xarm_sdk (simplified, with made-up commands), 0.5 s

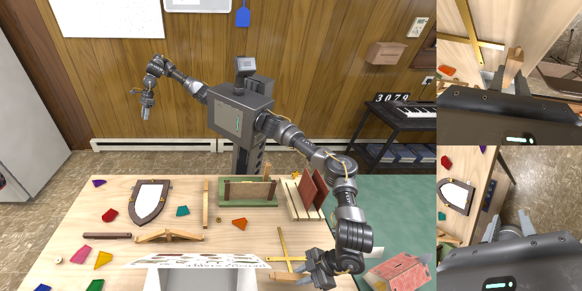R 438 -399 253, 40 8 -91, -16 -98 -16, 39. L 480 680 73, 34 -37 -87, 74 67 0, 23. Base. Camera 886 667 882, -56 -55 -62, -71 71 1
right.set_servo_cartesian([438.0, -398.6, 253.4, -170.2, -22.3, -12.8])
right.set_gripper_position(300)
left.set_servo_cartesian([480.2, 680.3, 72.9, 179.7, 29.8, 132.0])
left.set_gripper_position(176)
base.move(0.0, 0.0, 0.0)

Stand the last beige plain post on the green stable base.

right.set_servo_cartesian([437.1, -398.5, 254.0, -170.2, -22.4, -12.8])
left.set_servo_cartesian([427.2, 632.2, 119.4, 179.9, 30.0, 131.9])
left.set_gripper_position(0)
